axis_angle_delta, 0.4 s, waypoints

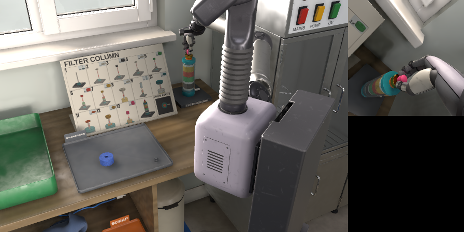R 518 -570 225, 1 0 -100, 81 -59 1, 12, tips 12 26 104, 20 49 105, 5 52 105, -8 37 47. Base. Camera -243 683 811, 47 -71 -53, -83 -55 -1

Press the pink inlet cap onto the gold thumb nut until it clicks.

position: -0.1 0.4 1.7; rotation: 0.14 0.21 -0.97 0.9; gripper: 3.8; thumb: 0.1 -1.4 0.0; index: -0.1 1.7 0.0; middle: 0.0 1.5 0.0; ring: 0.0 -0.2 0.4
base: 0.0 0.0 0.0
